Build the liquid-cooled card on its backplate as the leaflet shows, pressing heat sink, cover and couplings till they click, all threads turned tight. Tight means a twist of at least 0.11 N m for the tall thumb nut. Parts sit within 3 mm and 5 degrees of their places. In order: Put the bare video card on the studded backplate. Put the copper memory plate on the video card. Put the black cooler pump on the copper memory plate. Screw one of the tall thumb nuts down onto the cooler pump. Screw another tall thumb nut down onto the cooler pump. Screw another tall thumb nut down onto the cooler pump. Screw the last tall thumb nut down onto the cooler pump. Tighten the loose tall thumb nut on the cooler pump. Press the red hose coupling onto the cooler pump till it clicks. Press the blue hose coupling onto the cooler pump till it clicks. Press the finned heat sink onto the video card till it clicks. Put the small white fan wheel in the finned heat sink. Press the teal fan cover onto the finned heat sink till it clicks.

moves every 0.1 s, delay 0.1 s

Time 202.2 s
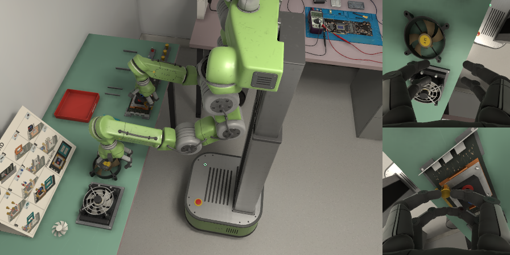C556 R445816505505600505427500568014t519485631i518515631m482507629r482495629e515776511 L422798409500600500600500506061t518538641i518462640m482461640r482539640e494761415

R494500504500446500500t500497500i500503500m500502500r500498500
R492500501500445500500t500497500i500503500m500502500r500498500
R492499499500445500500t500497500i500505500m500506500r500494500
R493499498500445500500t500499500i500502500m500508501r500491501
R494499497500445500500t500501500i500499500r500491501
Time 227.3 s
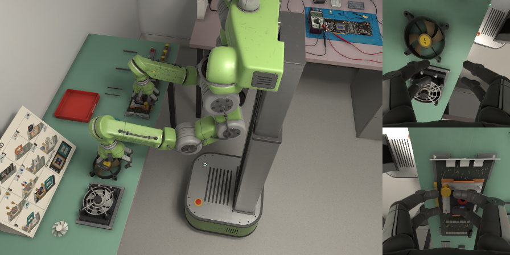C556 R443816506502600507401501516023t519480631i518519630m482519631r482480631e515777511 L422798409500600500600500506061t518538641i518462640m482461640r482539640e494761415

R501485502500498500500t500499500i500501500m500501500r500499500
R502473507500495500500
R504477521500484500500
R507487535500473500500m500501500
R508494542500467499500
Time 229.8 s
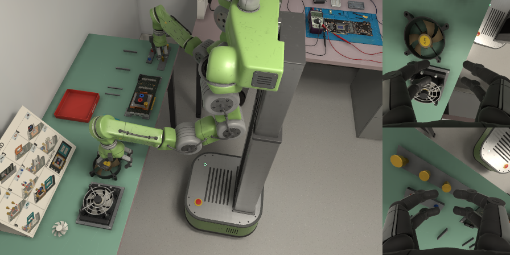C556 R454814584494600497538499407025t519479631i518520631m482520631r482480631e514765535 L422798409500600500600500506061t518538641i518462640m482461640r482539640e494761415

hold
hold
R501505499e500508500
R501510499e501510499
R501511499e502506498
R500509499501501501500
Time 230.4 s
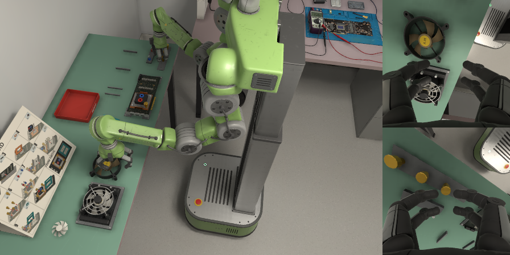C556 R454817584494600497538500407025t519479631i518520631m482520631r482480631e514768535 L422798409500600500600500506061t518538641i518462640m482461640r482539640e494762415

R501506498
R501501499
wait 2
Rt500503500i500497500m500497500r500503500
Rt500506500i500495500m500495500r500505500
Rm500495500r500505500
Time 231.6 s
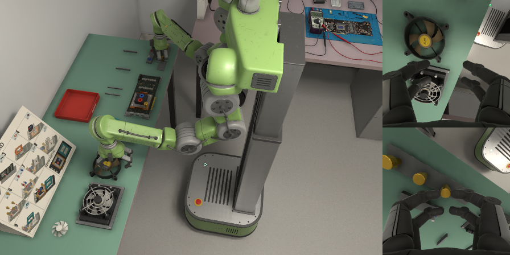C556 R454819583493600498537500407017t518483631i518516631m482512631r482488631e515769534 L422798409500600500600500506061t518538641i518462640m482461640r482539640e494762415

Rm500495500r500505500
Rm500495500r500505500
Rt500504499i500497499m500498499r500502499
Rt500507498i500492497m500494496r500506496
Rt500506500i500495500m500497500r500503500
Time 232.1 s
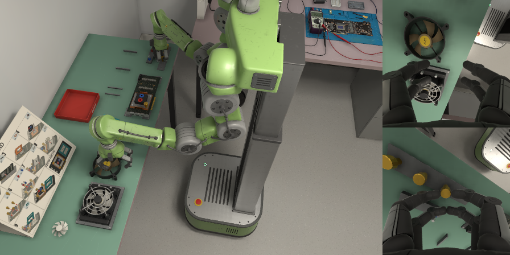C556 R454819583493600498537500407016t518484631i518516631m482507631r482493631e515769534 L422798409500600500600500506061t518538641i518462640m482461640r482539640e494762415

Rt500502499i500497498m500496498r500504498
Rt501503498i500495497m500494497r500505497
Rr500506496
Rt500505498i500494498m500493497r500507497
Rm500493497
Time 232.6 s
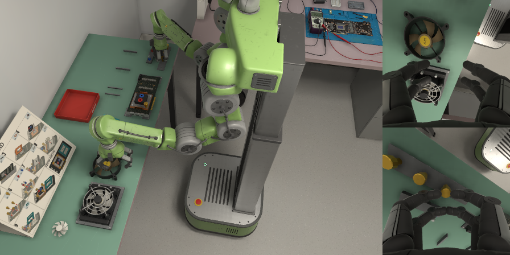C556 R454819583493600498537501407014t519485631i518515630m482506631r482494630e515769534 L422798409500600500600500506061t518538641i518462640m482461640r482539640e494762415

hold
hold
R501488500
R500475499500498500500
R498467494500491500500i500492496m500493496r500507496
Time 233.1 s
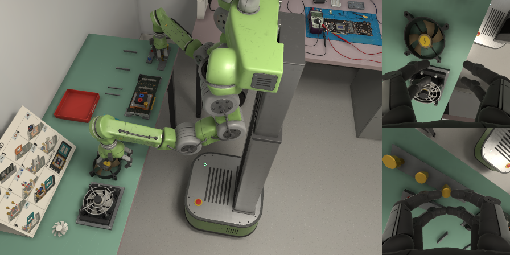C556 R454816584493600498537501407014t518486631i518515631m482506631r482494631e515768534 L422798409500600500600500506061t518538641i518462640m482461640r482539640e494762415

R496467486500482500500t500505497i500491495m500492495r500508495
R493478479500471500500t500506497i500490495m500490495r500509495
R492492473499463500500t500507496i500489494m500490494r500510494
R490498471499460500500
R490499471500459500500t500508495i500487493m500488493r500512493
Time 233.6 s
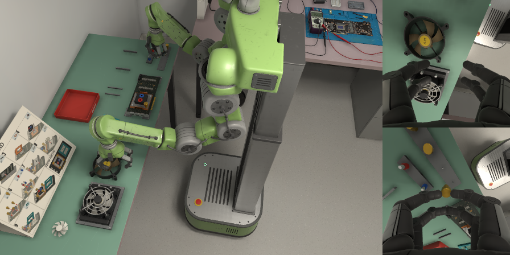C556 R450805573495600495577501436014t518486631i518515631m482506631r482494631e513762532 L422798409500600500600500506061t518538641i518462640m482461640r482539640e494762415

R490500471500459500500
R490499471500459500500
R491499470500459500500
R491499471499460500500
R490499471499460500500
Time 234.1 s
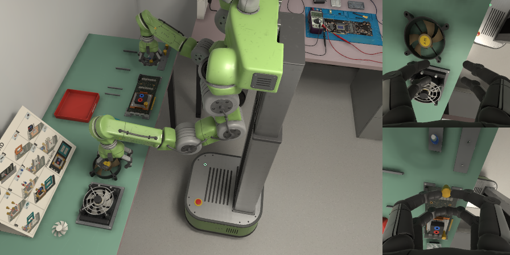C556 R444805557501600493600500509014t518486631i518515631m482505631r482494631e512758528 L422798409500600500600500506061t518538641i518462640m482461640r482539640e494762415

R490499471500459501500
R490499471500459501500
R491499471499460500500
R490499471500460500500
R490499471500460500500
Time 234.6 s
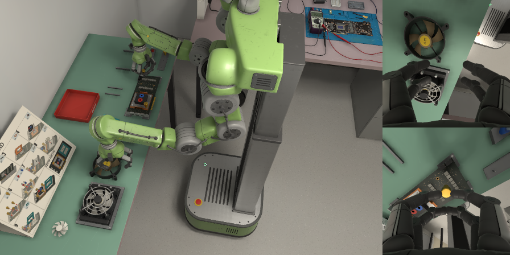C556 R439805541506600495565500576014t518486631i518515631m482505631r482494631e509754523 L422798409500600500600500506061t518538641i518462640m482461640r482539640e494762415

R491499470499459500500
R491499471499460501500
R492502473500462501500
R493505477500467501500
R496511485499480500500
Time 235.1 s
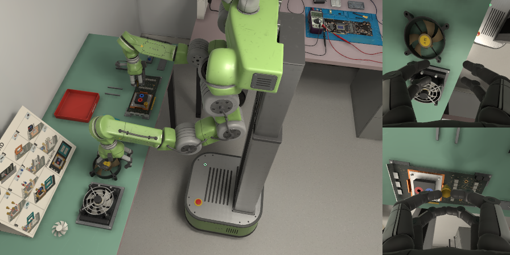C556 R434805527507600500501500600014t518486631i518515631m482505631r482494631e505750518 L422798409500600500600500506061t518538641i518462640m482461640r482539640e494762415

R499514494499492500500
R500510499
R501505501
hold
hold
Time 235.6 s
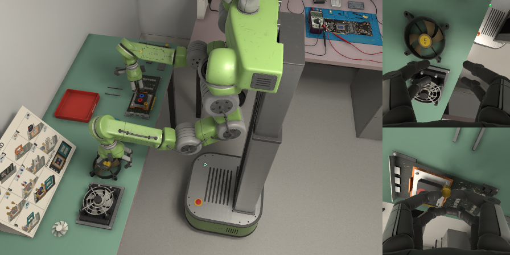C556 R432811523507600501482500598014t518486631i518515631m482505631r482494631e505752517 L422798409500600500600500506061t518538641i518462640m482461640r482539640e494762415

R501500500
hold
hold
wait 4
R500500501
R499500501501500500500
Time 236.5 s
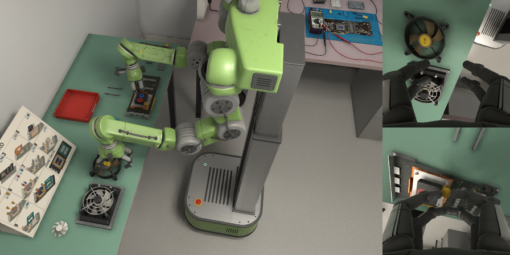C556 R432811523507600501482501598014t518486631i518515631m482505631r482494631e505752517 L422798409500600500600500506061t518538641i518462640m482461640r482539640e494762415

R498499501
hold
R501501500
R502503500
R501504500
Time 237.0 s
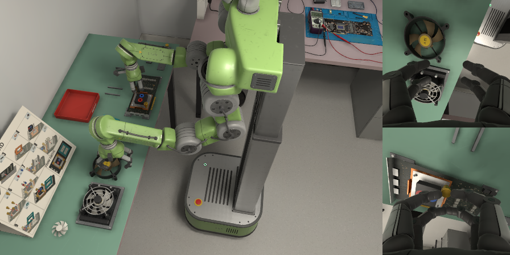C556 R431812523507600502483500598014t518486631i518515631m482505631r482494631e504752517 L422798409500600500600500506061t518538641i518462640m482461640r482539640e494762415

R501505500
R502505500
R502504501
R502504501
R501505500
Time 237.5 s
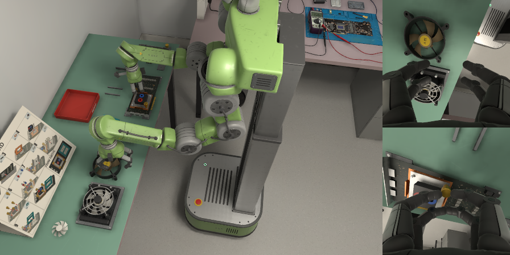C556 R432815523507600502482500598014t518486631i518515631m482505631r482494631e504753517 L422798409500600500600500506061t518538641i518462640m482461640r482539640e494762415

R501504500
R501499500
hold
hold
hold
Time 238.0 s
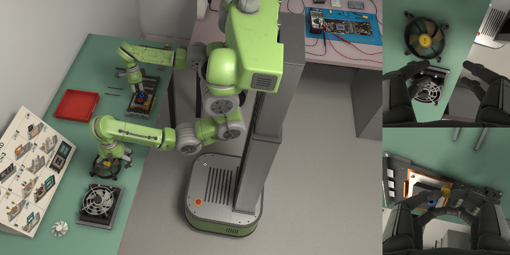C556 R432815523507600502482500598014t518485631i518515631m482505631r482494631e504754516 L422798409500600500600500506061t518538641i518462640m482461640r482539640e494762415

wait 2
R502501499500510500500
R502502498500522500500
R501502495500538500500
R500502493500551500500
R498502493500558500500
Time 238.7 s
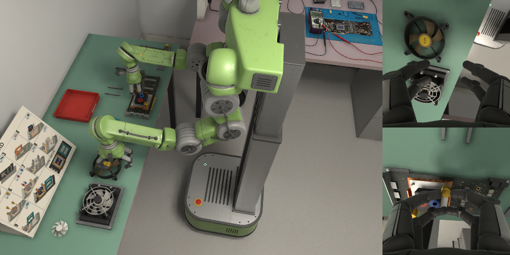C556 R432815522507600499515500599014t518486631i518515631m482505631r482494631e504755517 L422798409500600500600500506061t518538641i518462640m482461640r482539640e494762415

R496501493499559500500
R495501494499559500500
R494502496500559500500
R493501497500559500500
R492501499499559500500
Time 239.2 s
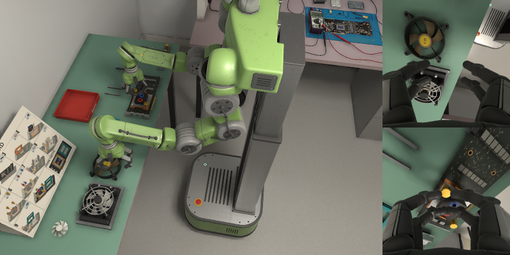C556 R429815518502600493595500531014t518485631i518515631m482505631r482494631e504761517 L422798409500600500600500506061t518538641i518462640m482461640r482539640e494762415

R492501501499559500500
R492501503500559500500
R493501505500559500500
R494501506499559500500
R496501508499559500500
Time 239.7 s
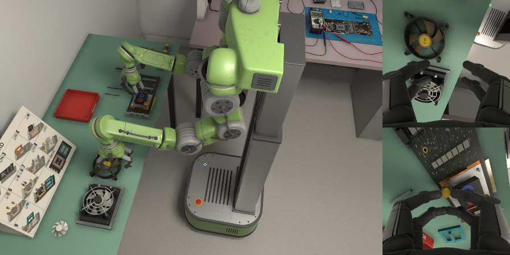C556 R424816519495600495570500429014t518486631i518515631m482505631r482494631e503766517 L422798409500600500600500506061t518538641i518462640m482461640r482539640e494762415

R497501509500559500500
R499501509501559500500
R501501509501559501500
R503501509500559501500
R505501508500559500500
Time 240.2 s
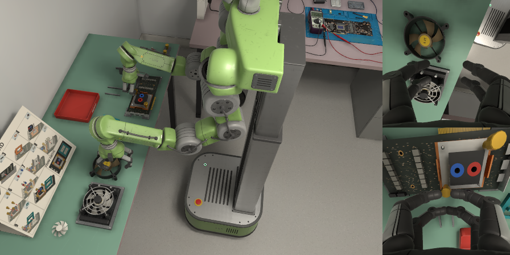C556 R423816524493600502467500406014t518485631i518515631m482505631r482494631e503769517 L422798409500600500600500506061t518538641i518462640m482461640r482539640e494762415

R506501507500559500500
R508501506500559500500
R509501504500559500500i499488494
R509501502501559500500
R510501500501559500500
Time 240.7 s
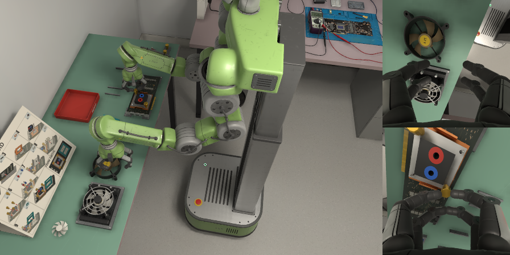C556 R427816527499600507401500488014t518485631i518515631m482505631r482494631e502771517 L422798409500600500600500506061t518538641i518462640m482461640r482539640e494762415

R509501499500557500500
R507501498500543500500
R504501499500526500500
R503501500500512500500
hold
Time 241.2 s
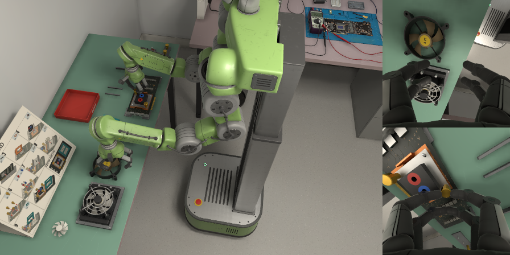C556 R430816526504600505426499567014t518485631i518515631m482505631r482494631e502772517 L422798409500600500600500506061t518538641i518462640m482461640r482539640e494762415

hold
R501499500500500500500
hold
hold
hold
R501500501500498500500t501508496i499490495m500490494r500510494
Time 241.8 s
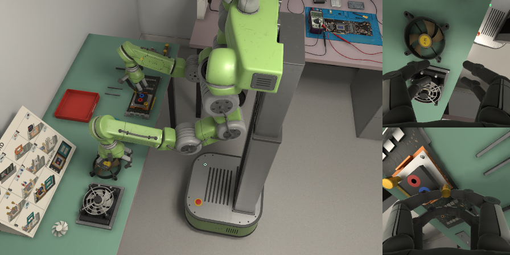C556 R430816526504600505428500570014t518485631i518515631m482505631r482494631e502772517 L422798409500600500600500506061t518538641i518462640m482461640r482539640e494762415

R501501502500493500500t500503498i500495498m500495497r500505497
R498501504501475500500t500499500i500501500m500500501r500500501
R495501505501456500500m500502500r500498500
R494501504500447500500t500498500i500503500m500503500r500497500
R493501502500445500500t500497500i500503500m500503499r500497499
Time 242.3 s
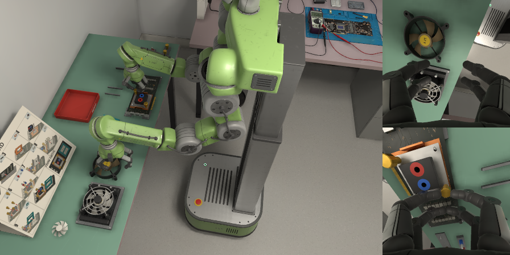C556 R429816527501600507404499529015t518484631i518515631m482507632r482493632e502772517 L422798409500600500600500506061t518538641i518462640m482461640r482539640e494762415

R492500500500445500500t500495500i500505500m500505499r500495499
R493499498500446500500i500506500m500510499r500491499
R494499496501446500500t500499500i500503500m500508500
R494499495500446501500t500502500i500499500
R496499494500446500500i500496500m500502500
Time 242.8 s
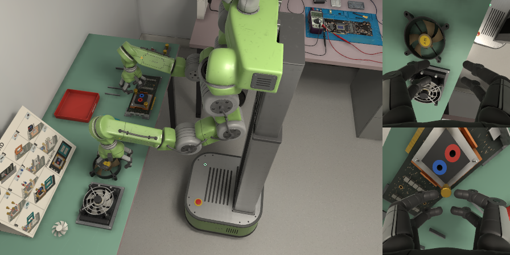C556 R424816526495600506420500440026t518480631i518521631m482516631r482485630e503771517 L422798409500600500600500506061t518538641i518462640m482461640r482539640e494762415

R497499493500446500500
R499500492500446500500
R501499492500446501500
R502499492500446501500
R504499493500446500500
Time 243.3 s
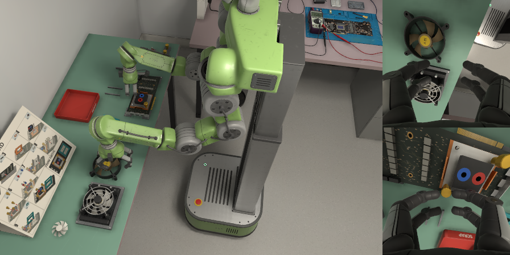C556 R423816522492600498520500402020t518482631i518518631m482517631r482483630e503769517 L422798409500600500600500506061t518538641i518462640m482461640r482539640e494762415

R505499493500446500500
R506499494500446500500
R508500495500446500500
R509499497500446500500
R509499499500446500500
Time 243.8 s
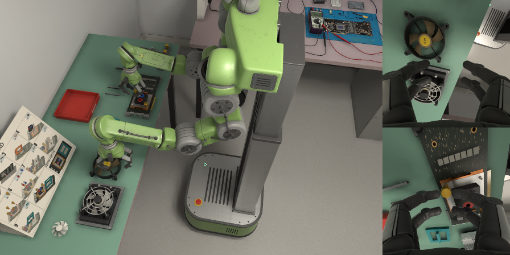C556 R426816518498600493594500467020t518482631i518518631m482517631r482483630e503766517 L422798409500600500600500506061t518538641i518462640m482461640r482539640e494762415

R509500500500446500500
R509500502500445500500
R509499504500445500500
R507499505500446501500
R506500506500446500500
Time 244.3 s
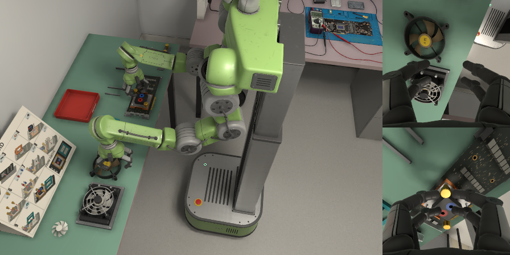C556 R430816519505600494583500556020t518482631i518518631m482517631r482483630e504762517 L422798409500600500600500506061t518538641i518462640m482461640r482539640e494762415

R505499507500446500500e500487500 Le499501500
R504499508500448500500
R502500506500461500500
R502500504500476500500
R501499502500488501500
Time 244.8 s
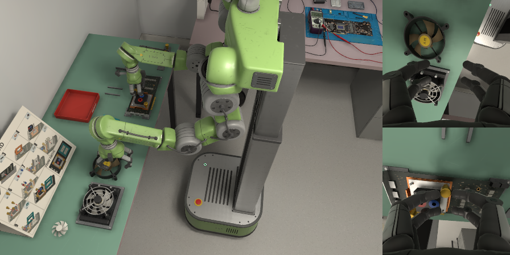C556 R432816523508600500500500600020t518482631i518518631m482517631r482483630e504757517 L422798409500600500600500506061t518538641i518462640m482461640r482539640e494762415

hold
R500499500500500500500
hold
hold
Rt500503500i500497500m500497500r500503500
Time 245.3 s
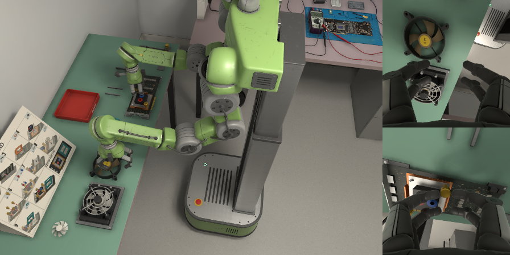C556 R432816523507600501493500600020t518482631i518518631m482517631r482483630e504756517 L422798409500600500600500506061t518538641i518462640m482461640r482539640e494762415

R501500500500501500500t500505500i500495500m500495500r500505500
Ri500495500m500495500
R501500500500502500500t500499500i500499500m500495500r500505500
R501500499500505500500i500500499m500495500r500505500
R501500499500510500500m500495500r500505500
R501500497500519500500m500495500r500505500
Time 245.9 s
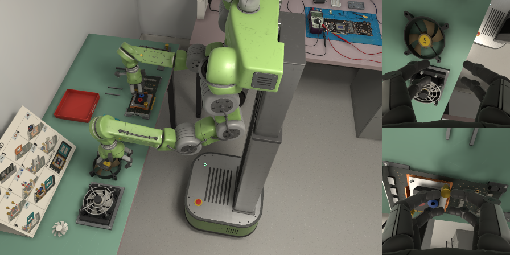C556 R432816523507600500498500600017t518483631i518516631m482511631r482489631e504756517 L422798409500600500600500506061t518538641i518462640m482461640r482539640e494762415

R500500496500529500500m500495500r500505500
R499500494500541500500t500503499i500498499m500498499r500501499
R498499493500551500500t500505498i500494498m500496497r500504497
R496499493500555500500
R495500494500557500500t500504498i500493497m500495497r500505497
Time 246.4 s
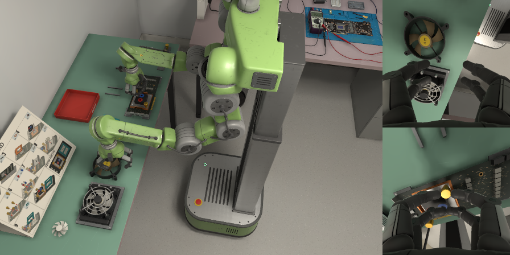C556 R431816520506600496558500581015t518484630i518515630m482506630r482493630e504759517 L422798409500600500600500506061t518538641i518462640m482461640r482539640e494762415

R493500495500557500500r500504498
R493500497500556500500
R492500499500556501500
R492500500500556501500
R492500502499556500500
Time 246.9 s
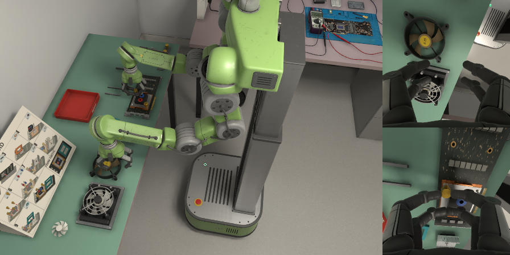C556 R427816518499600493599500488015t518485630i518516630m482506630r482494629e503765517 L422798409500600500600500506061t518538641i518462640m482461640r482539640e494762415

R493500504499556500500
R494500506500556500500
R495500507500556500500
R496500508500557500500
R498500509500557500500
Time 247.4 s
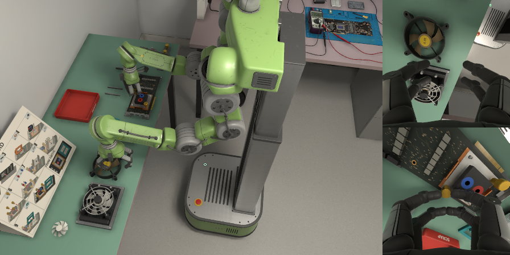C556 R423816521493600496537499407015t518485630i518515630m482506630r482494629e503768517 L422798409500600500600500506061t518538641i518462640m482461640r482539640e494762415

R500500509501556500500
R501500509501556500500
R503500508501556501500
R505500508500556501500
R507500506500556500500
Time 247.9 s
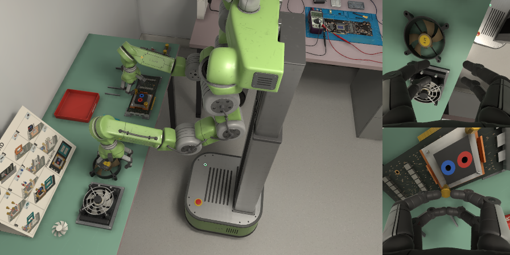C556 R424816525494600504436499423014t518484630i518515630m482506630r482494629e503770517 L422798409500600500600500506061t518538641i518462640m482461640r482539640e494762415

R508500505500557500500
R509500503500557500500
R509500501500556500500
R509500499500556499500t500506498i500492496m500494496r500506497
R508500498500554499500
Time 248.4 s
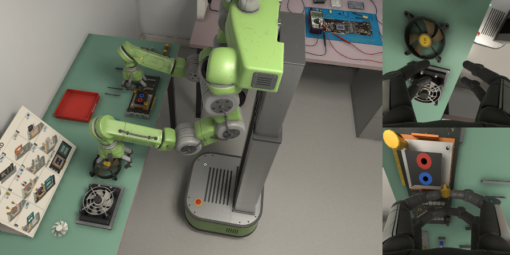C556 R428816527500600507402499519014t518484630i518514630m482506630r482494629e503772517 L422798409500600500600500506061t518538641i518462640m482461640r482539640e494762415

R506500498500541500500t501507497i500490495m500492495r500508496
R504500498501525500500
R502501499500512500500t500508497i500488494m500491495r500509495
R501501500
hold
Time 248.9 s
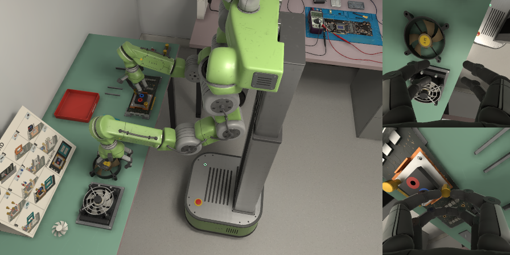C556 R431816526505600505434500575014t519485631i518515630m482506630r482494629e502772517 L422798409500600500600500506061t518538641i518462640m482461640r482539640e494762415

hold
R501500500500500500500
hold
hold
hold
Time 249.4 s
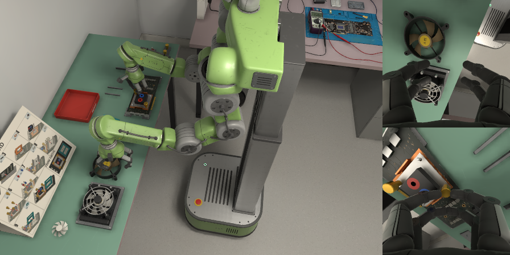C556 R431816525505600504435500576014t518485631i518515631m482506630r482494629e502772517 L422798409500600500600500506061t518538641i518462640m482461640r482539640e494762415

R501499500500500500500
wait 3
R501500501501497500500t500505497i500491495m500494496r500506496
R500501502501491500500t500502499i500497499m500499499r500501499
R498501504500473500500t500499500i500501500m500502500r500498500
R495501505500455500500t500498500i500502500m500503500r500497500
